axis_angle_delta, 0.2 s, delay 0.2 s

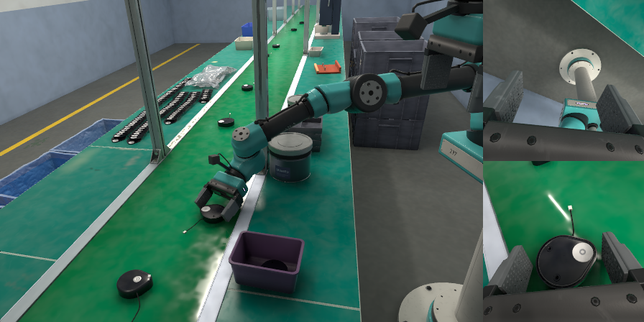R 950 -21 26, 65 62 -44, 69 -72 -1, 89. L 588 331 429, 0 0 -100, 0 -100 0, 94. Camera 942 773 591, -9 -88 -47, -99 13 -5

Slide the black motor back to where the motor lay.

right position: 0.0 -0.1 -0.1; rotation: 0.14 -0.50 -0.85 0.1; gripper: 5.2
left position: 0.0 0.0 0.0
